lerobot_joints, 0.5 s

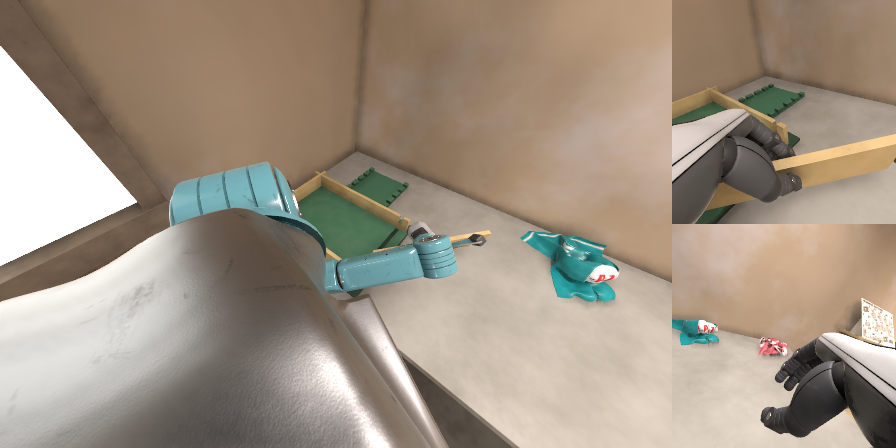R joints -1 43 -4 120 34 -39 36, 491 -270 155, 39 40 -83, 92 -9 39, 34, tips 15 22 124, 21 71 125, 4 71 125. L joints 8 17 -14 118 -28 -96 111, 465 333 103, 56 0 -83, -1 -100 0, 6, tips 14 -33 125, 24 -52 126, 5 -57 125. Torso joints 350. Base. Head 69 48. Camera 83 74 607, 24 63 -74, 93 -36 0
{"right_j1.pos": -0.6, "right_j2.pos": 42.5, "right_j3.pos": -4.1, "right_j4.pos": 119.8, "right_j5.pos": 34.4, "right_j6.pos": -39.3, "right_j7.pos": 35.9, "right_grip.pos": 35, "right_thumb_x.pos": 15.1, "right_thumb_y.pos": 22.2, "right_thumb_z.pos": 124.0, "right_index_x.pos": 21.1, "right_index_y.pos": 71.1, "right_index_z.pos": 125.2, "right_middle_x.pos": 4.2, "right_middle_y.pos": 71.0, "right_middle_z.pos": 124.8, "left_j1.pos": 8.0, "left_j2.pos": 17.2, "left_j3.pos": -14.4, "left_j4.pos": 118.2, "left_j5.pos": -27.9, "left_j6.pos": -96.3, "left_j7.pos": 110.5, "left_grip.pos": 7, "left_thumb_x.pos": 13.6, "left_thumb_y.pos": -33.4, "left_thumb_z.pos": 124.7, "left_index_x.pos": 24.1, "left_index_y.pos": -52.4, "left_index_z.pos": 125.7, "left_middle_x.pos": 4.6, "left_middle_y.pos": -57.3, "left_middle_z.pos": 125.0, "t1.pos": 349.9, "forward.pos": 0.0, "left.pos": 0.0, "turn_left.pos": 0.0, "pan.pos": 68.8, "tilt.pos": 47.6}

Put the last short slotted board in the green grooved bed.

{"right_j1.pos": -0.6, "right_j2.pos": 42.6, "right_j3.pos": -4.1, "right_j4.pos": 119.8, "right_j5.pos": 34.4, "right_j6.pos": -39.3, "right_j7.pos": 35.9, "right_grip.pos": 35, "right_thumb_x.pos": 15.2, "right_thumb_y.pos": 21.9, "right_thumb_z.pos": 124.0, "right_index_x.pos": 21.0, "right_index_y.pos": 70.9, "right_index_z.pos": 125.1, "right_middle_x.pos": 4.2, "right_middle_y.pos": 71.2, "right_middle_z.pos": 124.9, "left_j1.pos": 3.8, "left_j2.pos": 15.6, "left_j3.pos": -8.0, "left_j4.pos": 123.1, "left_j5.pos": -32.9, "left_j6.pos": -103.8, "left_j7.pos": 113.4, "left_grip.pos": 0, "left_thumb_x.pos": 21.1, "left_thumb_y.pos": -62.4, "left_thumb_z.pos": 112.7, "left_index_x.pos": 18.9, "left_index_y.pos": -34.0, "left_index_z.pos": 116.9, "left_middle_x.pos": 4.2, "left_middle_y.pos": -48.8, "left_middle_z.pos": 120.9, "t1.pos": 349.8, "forward.pos": 0.0, "left.pos": 0.0, "turn_left.pos": 0.0, "pan.pos": 68.8, "tilt.pos": 47.6}
